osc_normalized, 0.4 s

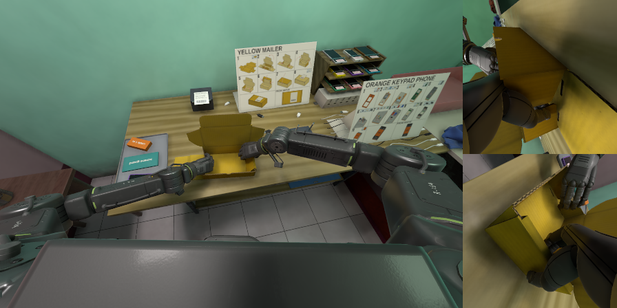R 480 -73 28, 35 -7 -93, -8 99 -11, 25, tips 12 22 103, 17 60 104, 3 59 105, -10 56 102, -23 57 92. L 457 116 26, 79 10 -60, -8 100 6, 0, tips 13 -33 104, 18 -43 106, 4 -42 105, -11 -40 102, -23 -40 91. Base. Head 1 57. Camera 121 2 608, 54 1 -84, 1 -100 0

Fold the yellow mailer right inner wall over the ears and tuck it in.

[0.000, -0.004, 0.004, 0.000, 0.000, 0.000, 0.78, 0.006, 0.029, -0.014, 0.001, -0.027, -0.006, -0.002, -0.019, -0.007, 0.000, 0.000, 0.000, 0.000, 0.000, 0.000, 0.000, 0.002, 0.000, 0.000, 0.000, 0.000, 1.00, 0.000, 0.000, 0.000, 0.000, 0.000, 0.000, 0.000, 0.000, 0.000, 0.000, 0.000, 0.000, 0.000, 0.000, 0.000, 0.000, 0.000, 0.000, 0.000, 0.000]
